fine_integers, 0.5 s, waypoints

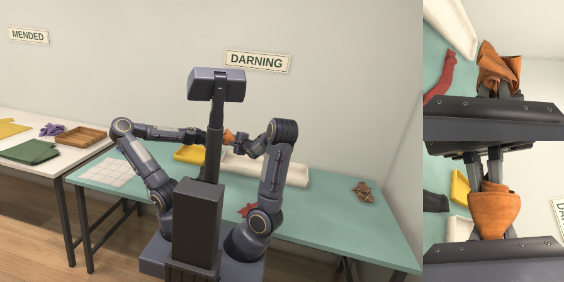R 510 37 317, 74 65 -17, 24 -3 97, 29. L 477 49 322, 63 -76 -18, 5 -19 98, 11. Base. Camera -789 -181 861, 89 22 -40, 28 -96 8
50968,3725,31720,10455,18430,16934,2850,47696,4901,32229,17067,5375,5606,1099,0,0,0

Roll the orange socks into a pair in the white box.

50738,3925,31506,10412,18549,16871,2089,47840,4816,32437,16993,5346,5651,1302,10,-4,0
